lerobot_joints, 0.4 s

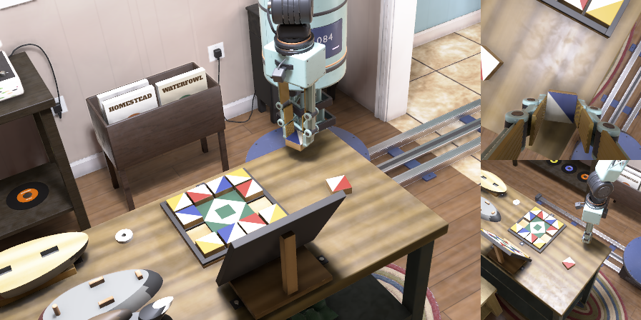R joints 37 41 123 1 16 33, 537 -382 75, 1 0 -100, -94 -33 -1, 47. Torso joints 147. Camera 1565 -1041 944, -71 34 -61, 49 87 -9
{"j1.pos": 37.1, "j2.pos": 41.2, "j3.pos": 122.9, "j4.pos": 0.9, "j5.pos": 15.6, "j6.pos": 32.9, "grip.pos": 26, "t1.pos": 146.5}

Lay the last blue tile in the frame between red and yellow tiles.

{"j1.pos": 38.5, "j2.pos": 41.6, "j3.pos": 117.3, "j4.pos": 0.9, "j5.pos": 21.1, "j6.pos": 15.9, "grip.pos": 23, "t1.pos": 146.5}
